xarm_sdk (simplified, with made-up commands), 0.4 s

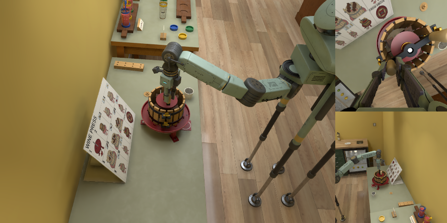R 824 135 276, -1 0 -100, -51 -86 0, 22. Base. Camera 872 1036 1180, -4 -67 -74, -100 -2 6
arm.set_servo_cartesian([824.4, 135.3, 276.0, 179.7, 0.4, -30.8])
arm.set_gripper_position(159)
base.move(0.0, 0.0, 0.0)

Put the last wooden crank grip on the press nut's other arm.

arm.set_servo_cartesian([824.6, 135.3, 275.3, 179.7, 0.4, -30.8])
arm.set_gripper_position(231)
